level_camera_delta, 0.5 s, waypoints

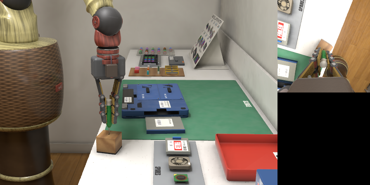R -92 406 1140, -2 100 -3, -95 -2 -31, 13. Base. Camera 511, 0 28 96, 100 1 0

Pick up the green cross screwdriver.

R500437493503500498487 B500500500
